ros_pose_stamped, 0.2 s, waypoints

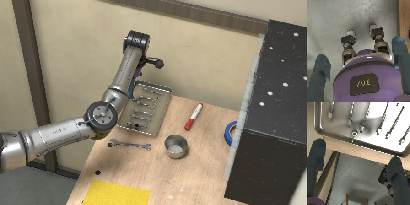R 610 -488 986, 1 6 -100, -100 -4 -2, 100. L 375 -36 1141, 0 0 -100, 0 -100 0, 100. Camera -590 -860 2342, 64 16 -76, 29 -96 4
right_pose: {position: {x: 0.6098, y: -0.4884, z: 0.9861}, orientation: {x: -0.720, y: 0.694, z: 0.015, w: 0.025}}
right_gripper: {position: 0.1000}
left_pose: {position: {x: 0.3754, y: -0.0357, z: 1.1409}, orientation: {x: 1.000, y: 0.001, z: 0.000, w: 0.000}}
left_gripper: {position: 0.1000}

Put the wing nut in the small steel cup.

right_pose: {position: {x: 0.6182, y: -0.4848, z: 0.9887}, orientation: {x: -0.713, y: 0.701, z: 0.002, w: 0.003}}
left_pose: {position: {x: 0.3753, y: -0.0360, z: 1.1409}, orientation: {x: 1.000, y: 0.001, z: 0.000, w: 0.000}}
